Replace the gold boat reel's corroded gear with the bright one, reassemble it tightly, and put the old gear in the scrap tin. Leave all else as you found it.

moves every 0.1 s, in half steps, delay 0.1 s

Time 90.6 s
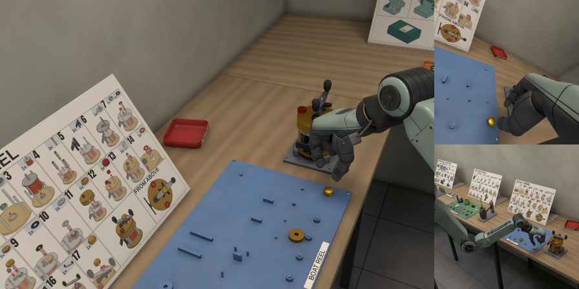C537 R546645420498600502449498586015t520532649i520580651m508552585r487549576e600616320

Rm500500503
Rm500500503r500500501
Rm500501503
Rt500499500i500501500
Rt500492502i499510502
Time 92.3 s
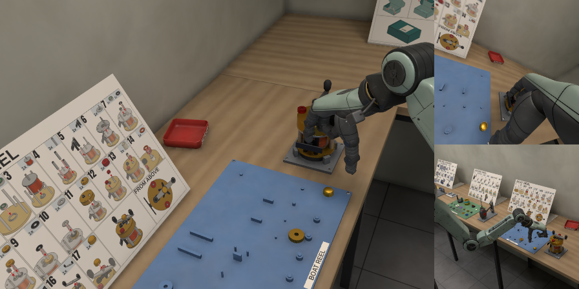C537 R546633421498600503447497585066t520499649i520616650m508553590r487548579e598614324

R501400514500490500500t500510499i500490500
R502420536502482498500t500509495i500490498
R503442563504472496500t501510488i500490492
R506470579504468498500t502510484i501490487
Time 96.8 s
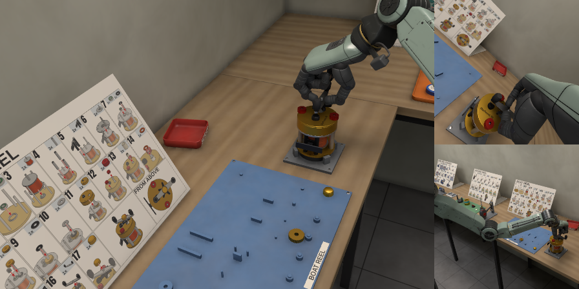C537 R548628456499599511411494545004t522539629i524570631m508553580r487549571e598589358

R495456491
R478466459m500501498r500501498
R459488427
R449500412498502500500
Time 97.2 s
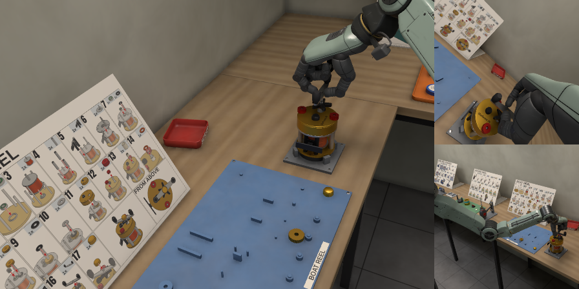C537 R546622452499599511411494545004t522539629i524570631m508553577r486550568e597590357

R445504408
R447512408
R447522410500502500500
R451538414
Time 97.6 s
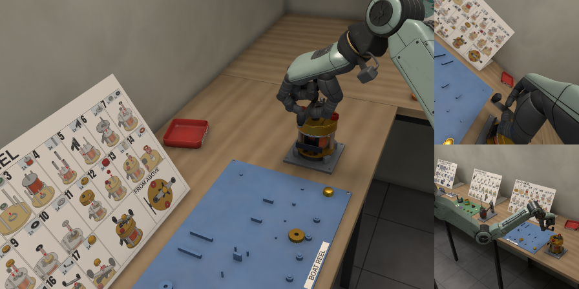C537 R534622432499599511411494546004t522538629i524570631m508554576r486551568e593601343

R454552421
R459568431498500500500
R466578440
R471584449498502502500
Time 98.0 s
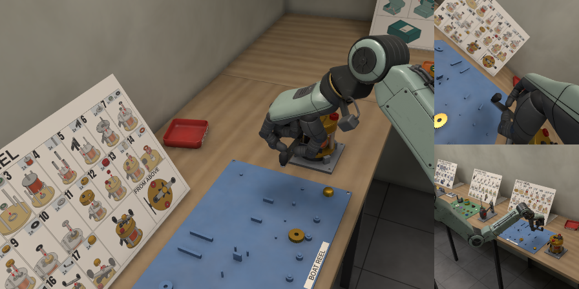C537 R524634415500599511412494547004t522538629i524570631m508554576r486551568e592610328

R474586457
R483576472
R492560485
R499548494
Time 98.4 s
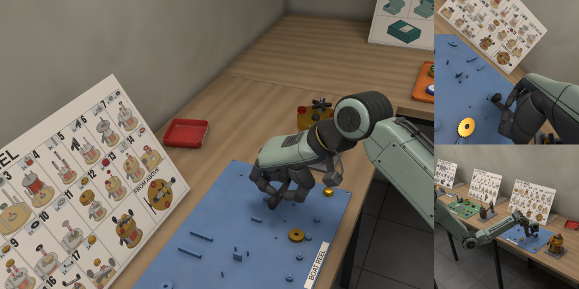C537 R519652405499600510412495548004t522538629i524570631m508554576r486551568e593615319

R500536498
R500518500
hold
hold
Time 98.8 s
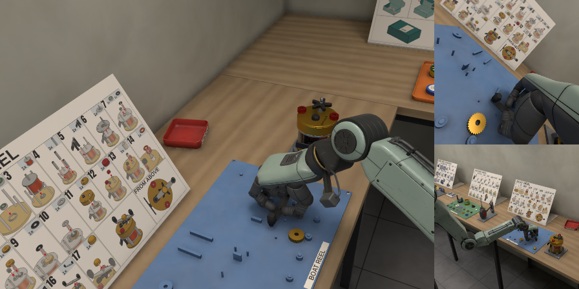C537 R518660404499600510412494548004t522538629i524570631m508554576r486551568e594616317

Rt500506497i501494497r500501500
R500500500t500502499i500498499
Rt500499500i500501500r500499500
Rr500499500
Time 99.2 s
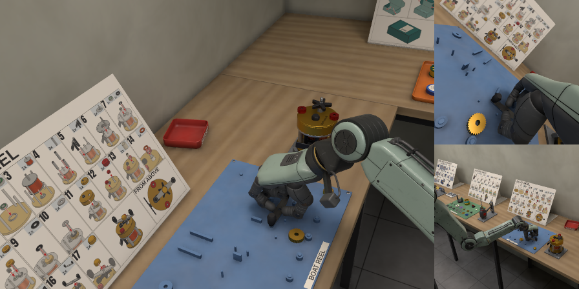C537 R518660404499599510412494548004t522538629i524570631m508554576r486551568e594616317

Rt500498500i500502500
Rt500497500i499505500m500499504r500499503
Rt500497500i499506500m500499508r500499506
Rt500499500m500498509r500498508
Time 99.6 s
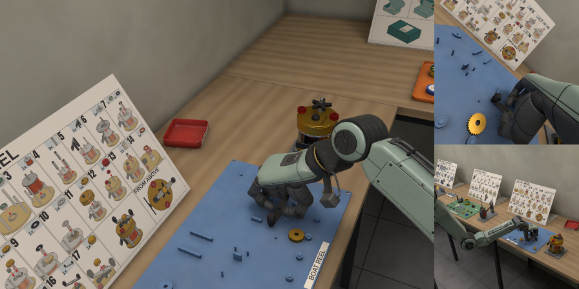C537 R518660404499599510412494548008t522536629i524574631m508553578r487550569e594616317

R500496500m500500507r500499507
R500476500m500500505r500500505
R500456500m500501504r500500503
R502454500r500500502
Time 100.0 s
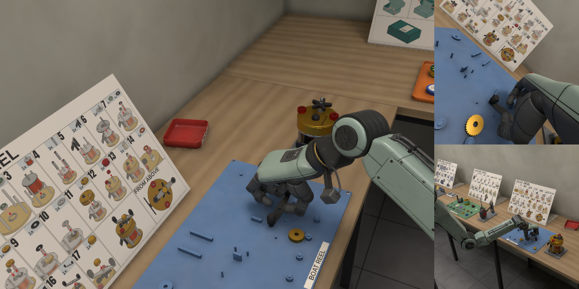C537 R518656404499599510412494548010t522536629i523577631m508552588r487549578e594616317

R502464500
R500480500
hold
hold
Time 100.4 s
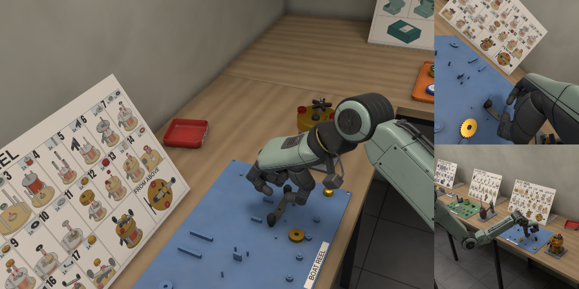C537 R518650404499599510412494548010t522535629i523577631m508553589r487548579e594615318

hold
R507478509500506500500t500497500i500503499
R516454518500512500500t500493500i499507499
R523434527498516500500t500490502i499510500
R531424533496522500500t499489501i498510501
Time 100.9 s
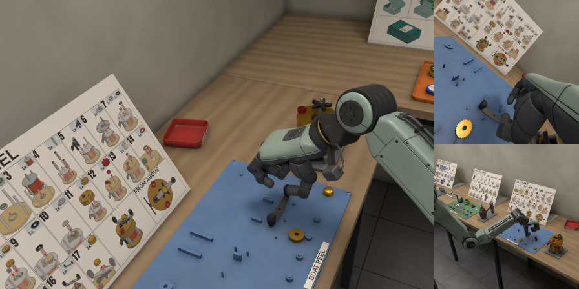C537 R520645406499599510415494552015t522533629i523580630m508553589r487548579e593615320

R538422540496526502500t497489507i498510507
R543426547496528502500t496490512i498507510
R551438554496530500500t498490515i498510516
R554452558496532500500t500493512i499508512
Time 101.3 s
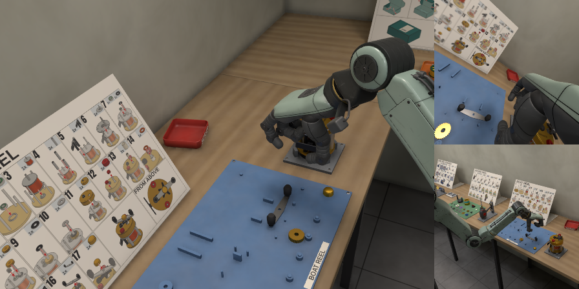C537 R528628415499600507426494567035t519518636i520594637m508553589r487548579e592611327

R558468560496534500500t503496507i500505507
R559478565496534500500t502499503
R561490565496532502500t502500501
R561496565496532502500t501499500
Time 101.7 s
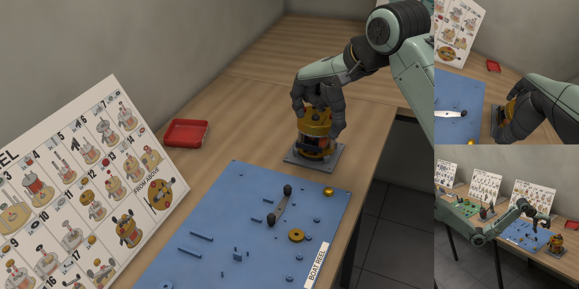C537 R541620428500600504446497584047t521511649i520602650m508553589r487548579e592606336

R556500560498530500500t499499500
R549500553498526500500t498499500
R536500538498520500500
R524500525500514500500
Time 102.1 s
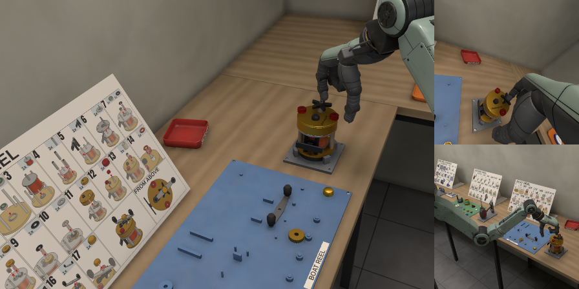C537 R554620442500600500466500594047t520510649i520602650m508553589r487548579e595602343

R513500511
R504500502
hold
hold
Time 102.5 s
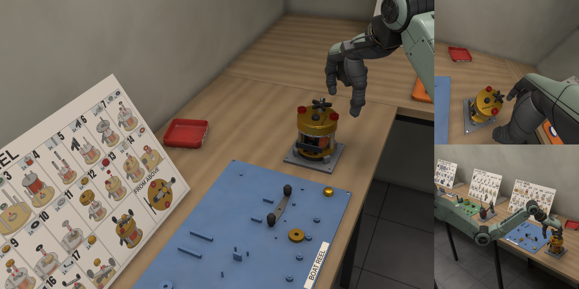C537 R557620445499600500472500596048t520510649i520602650m508553589r487548579e595601345

hold
R499516508
R496530516500498500500
R497532512
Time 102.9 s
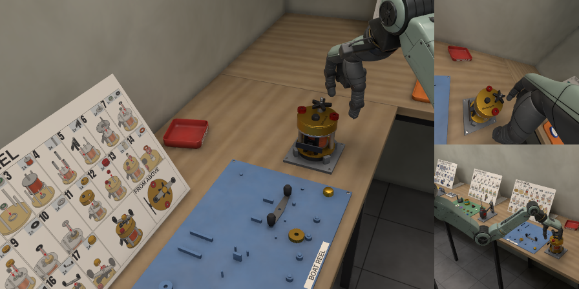C537 R557622446500600500472500596048t520510649i520602650m508553589r487548579e595601345

R498528504
R498516502
R495504506
R489500511
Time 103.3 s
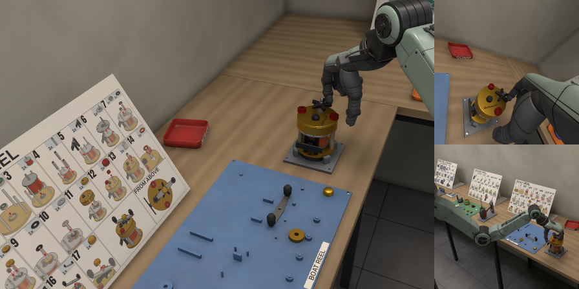C537 R556627448500600500472500596047t520510649i520600650m508553589r487548579e595601344

R483500512
R473500509i501506500
R465500506i501510501
R456500499i501513501
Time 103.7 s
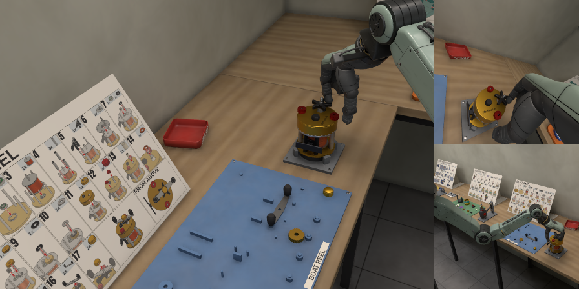C537 R555627450500600500473500596043t520510649i519593650m508553589r487548579e594600346

R451500491i502514500
R458500481i503510499
R478500476i502503499
R497498472500498500500i501499500
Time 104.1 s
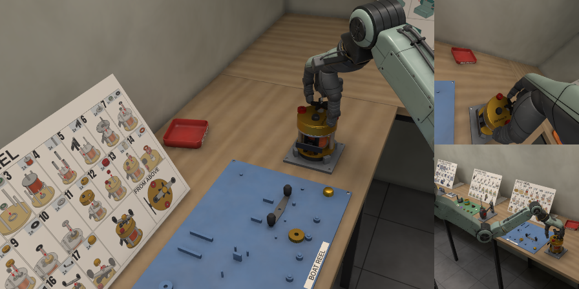C537 R546627447500600500472500596052t519510649i520609650m508553589r487548579e591599345

R507496471i500495501
R515498473i499492501
R524498478i498490501
R534498487i498491500
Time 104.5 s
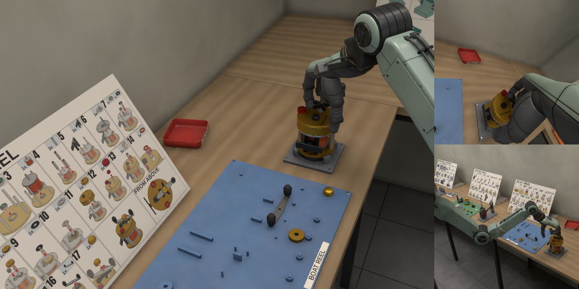C537 R546627441500600501470499596051t519510649i522608650m508553589r487548579e591603341

R537500496i497493500
R534500506i497496499
R527502511
R522502516
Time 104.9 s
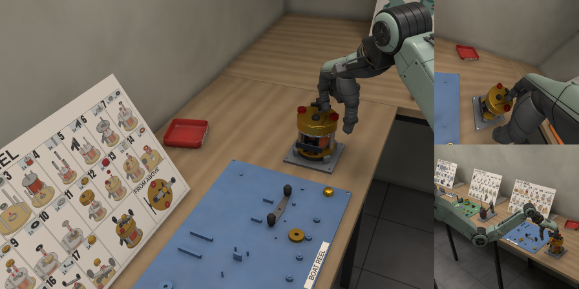C537 R554627441500600500471500596046t520510649i520598650m508553589r487548579e595605339

R520500522i499502500
R511498529i499504500
R501498532i499505500
R489500527i499506500
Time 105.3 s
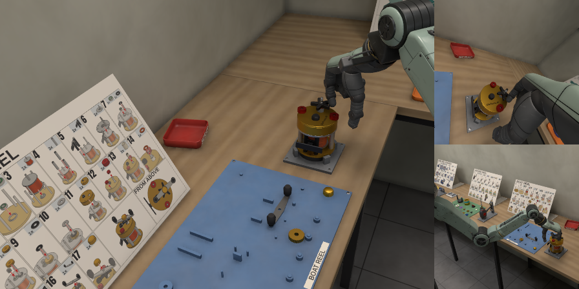C537 R557627446500600500471500596045t520510649i519597650m508553589r487548579e596603342

R480500522i500506500
R472500513i500506500
R471500505i501505500
R470500497
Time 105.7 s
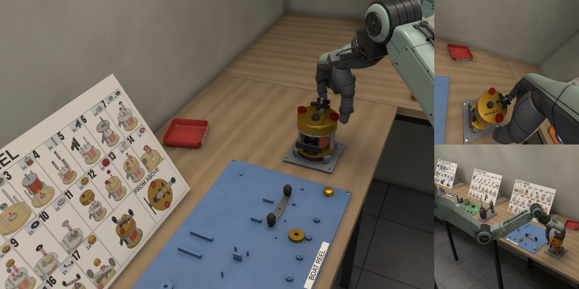C537 R552627450500600500472500596048t520510649i518602650m508553589r487548579e594599346

R471500491
R476500483i502500501
R482500476
R491500471i502497501
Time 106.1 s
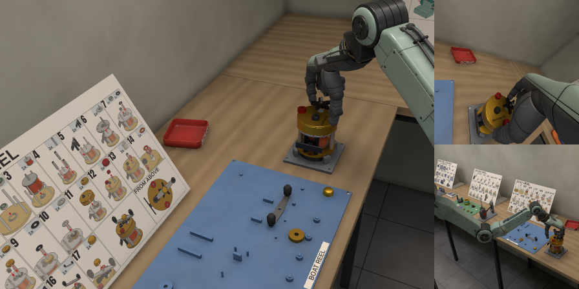C537 R547627448500600500472500596050t519510649i519606650m508553589r487548579e591599346

R499500468i501495500
R511500471i501494500
R520500478i500494500
R526500487i500494500
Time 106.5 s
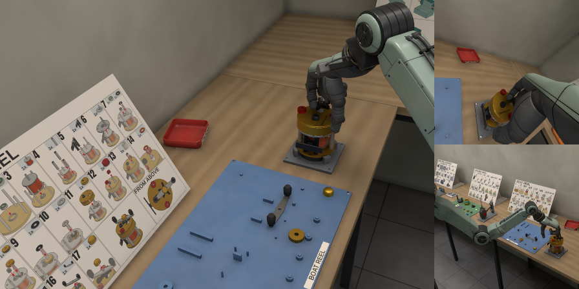C537 R547627441500600501471499596049t519510649i520605650m508553589r487548579e591603341

R529500493
R530498503
R529500509i499498500
R526500519i498499500
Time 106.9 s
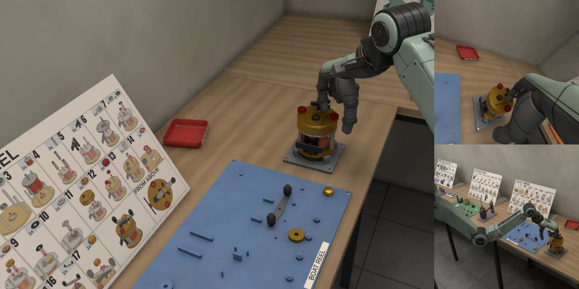C537 R553626440500600500471500596046t520510649i521599650m508553589r487548579e594605339

R520500524i498501500
R509498529i498503500
R501498530i499504500
R489500529i499506500
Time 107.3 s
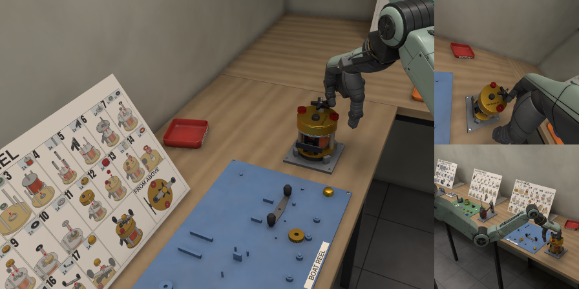C537 R557626446500600500471500596045t520510649i519596650m508553589r487548579e596603342

R482500522
R487500513i500507500
Ri500505499
R498498500i501504499
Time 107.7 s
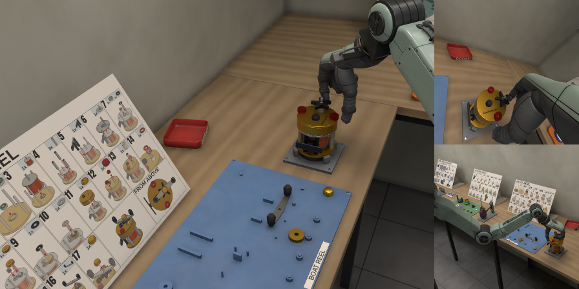C537 R554626450500600500472500596048t520510649i518601650m508553589r487548579e594599346

hold
R496500500
R486500502
R476500503
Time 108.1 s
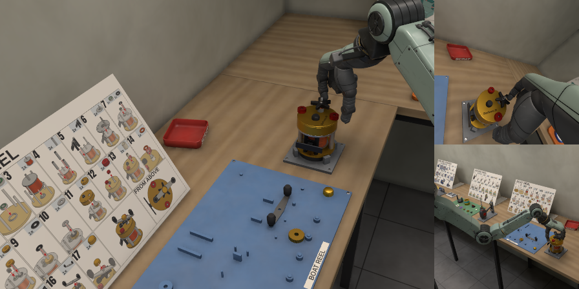C537 R554626450500600500472500596049t519510649i519603649m508553589r487548579e594599346

R472500497i501500501
R471500489
R476500483
R482500476i501498500
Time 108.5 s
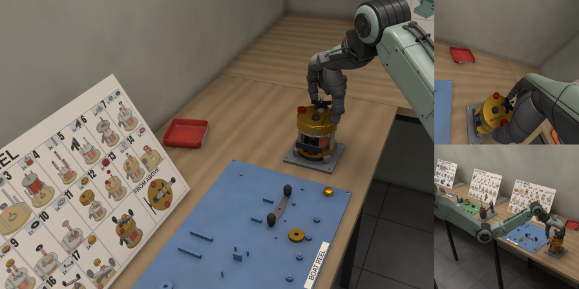C537 R548626449500600500472500596049t519510649i519605650m508553589r487548579e591599346

R489500471i501497500
R499500470i501496500
R511500473i501495500
R520500478i501494500
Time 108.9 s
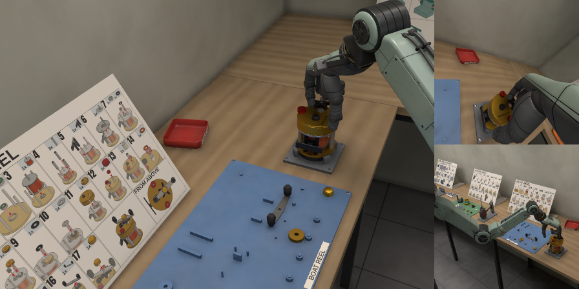C537 R546626443500600501471499596049t519510649i520605650m508553589r487548579e591601342

R526500485
R529500493
R530498503i499496501
R529500509i499497500
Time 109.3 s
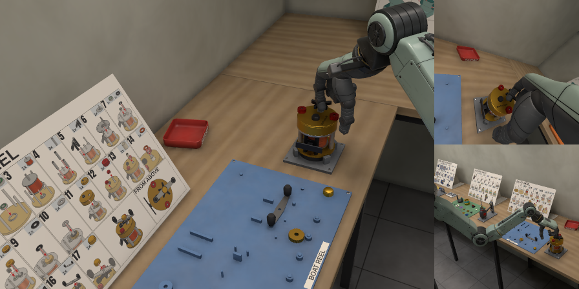C537 R552626440500600501471499596047t519510649i521600650m508553589r487548579e594604339

R526500517i498499500
R520500524i498502500
R509498529i498504500
R501500530i498505500
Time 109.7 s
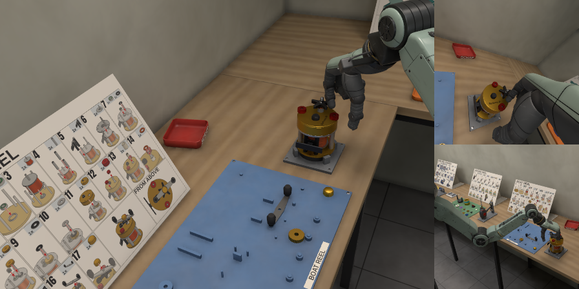C537 R557626444500600500471500596045t520510649i520597650m508553589r487548579e596604341

R491500529i499505500
R481498524i499506500
R472500515i500506499
R471500505i501502500
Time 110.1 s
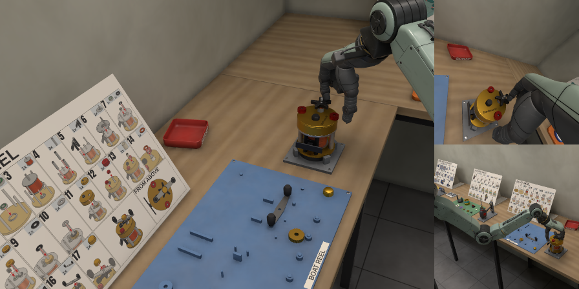C537 R554626450500600500471500596048t520510649i518602650m508553589r487548579e594600346

R472500497i501499500
R475500491
R479500488
R485500486
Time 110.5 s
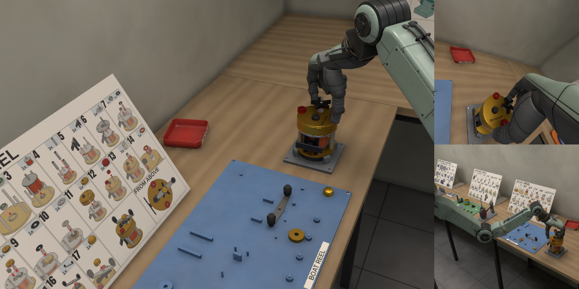C537 R548626449500600500471500596048t519510649i519602650m508553589r487548579e591598346

R489500487
R493500489
hold
R500500498
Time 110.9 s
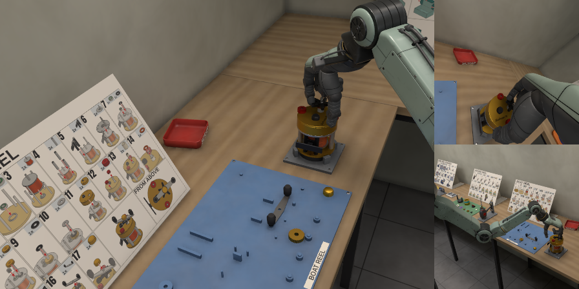C537 R546626446500600500471500596048t519510649i519602650m508553589r487548579e590599345

hold
hold
R499480506t500501499i500499498
R499462514t500504493i500495492
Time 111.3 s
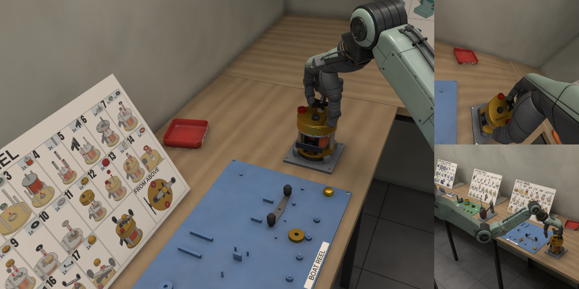C537 R546626446500600500471500596048t519510649i519602650m508553589r487548579e590600344

R511468531t501509486i501493487
R523486545t502510481i502492484
R524496543t502509486i502492488
R519500532i502491494
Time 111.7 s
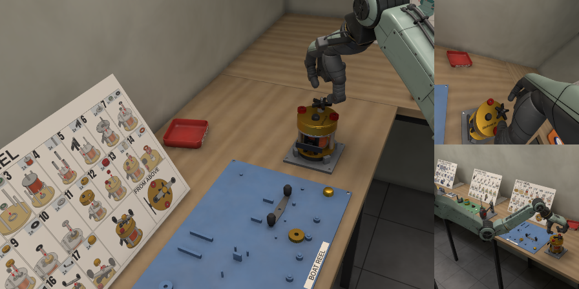C537 R549620454500600500471500596031t521522632i521591634m508553589r487548579e590594350

R508500515t501506498i501496498
Rt500502500i500496500
Ri500498500
Rt500501500
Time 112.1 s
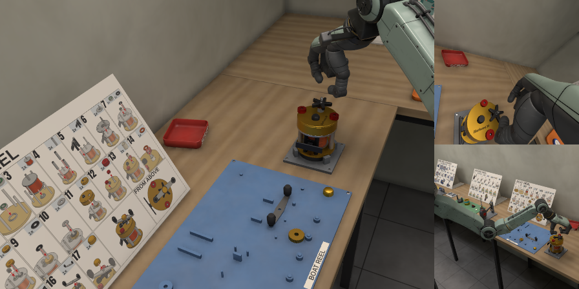C537 R550620457500600500471500596022t522527629i522584630m508553589r487548579e591592353

Ri500498499
Rt501508498i502492497m500500497r500500498
Rt500502500i500500501m499500500r500500501
Ri500502501r500500501
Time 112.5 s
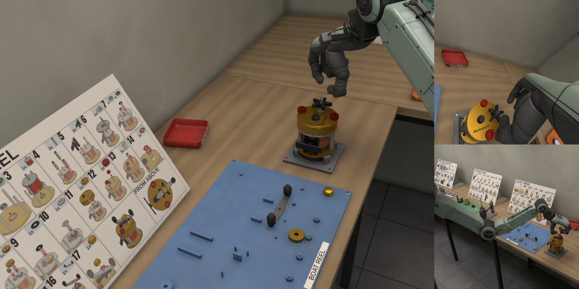C537 R551620457500600500471500596015t523531628i524579629m508553588r487548578e591592353

R500504500m500500502
R500524500500494500500
R498544500500490500500
R500546502500492500500
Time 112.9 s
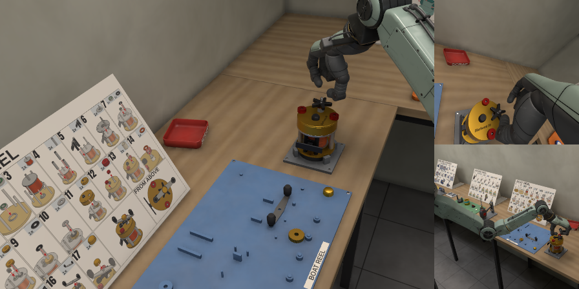C537 R550624457500600500468500595018t522530629i523583630m508553590r487548580e592593353

R500534502
R500518500
R500506498
hold
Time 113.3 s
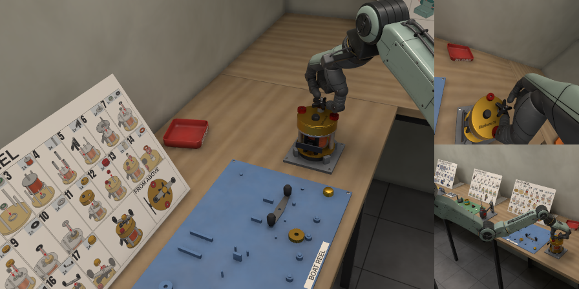C537 R550630457500600500466500594019t522530629i523583630m508553590r487548580e592594352

hold
Rt500502500i500498500
Rt500505500i500495500
Rt500508500i501492500
Rt500510500i501490500
Rt500508500i501495500
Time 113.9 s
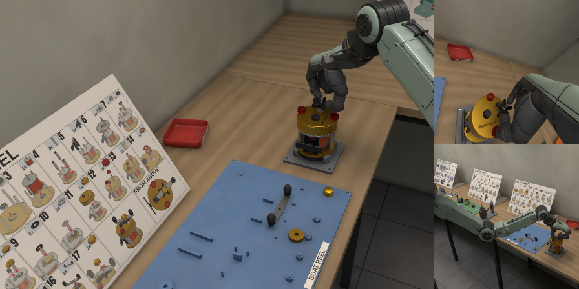C537 R550630457500600500466500594012t522534629i523578630m508553590r487548580e593594351

Rt500496499i500500499
Rt501498498i501497498m500500498r500500498
Rt501500497i501495497m500499496r500500496
Rt500501499i500497499
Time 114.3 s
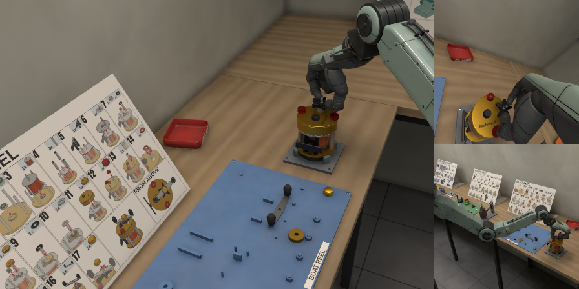C537 R550630457500600500466500594010t522534629i524575630m508553589r487548579e593594351

Ri500498500m500500496r500500496
Rm500500496r500500497
Rt500501500r500501497
Ri500497499m500500498
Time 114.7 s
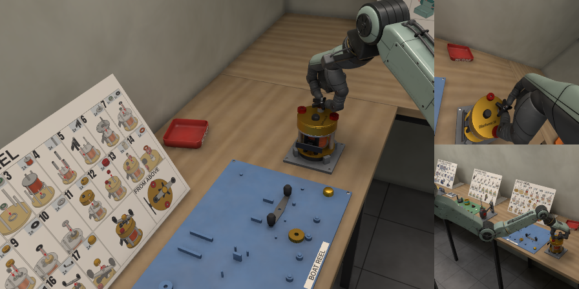C537 R550630457500600500466500594009t522534628i524574630m508552584r487549574e593594351

R500498500
R500484500
R500470500
R500462500t500502499i501497499
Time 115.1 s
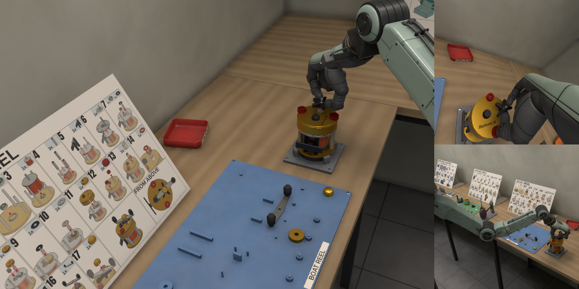C537 R550630457500600500466500594009t523535629i524574631m508552582r487549573e592594352

R496464498
R474478481
R448492462500502500500i500496499m500501499
R427504446500504500500t499502499i500496498r500501499
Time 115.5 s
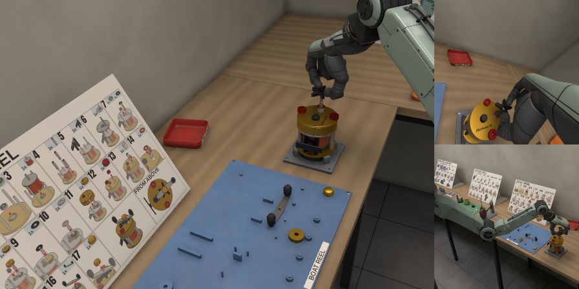C537 R548622455500600500466499594009t523535629i524574631m508552582r487549573e591593352

R418512439500504500500i501495498m500500498
R418530439498504498500t500503498m500500498r500501498
R422546443498504500500i501494497m500500497r500500498
R431564450500504500500t500504498m500501497r500501497
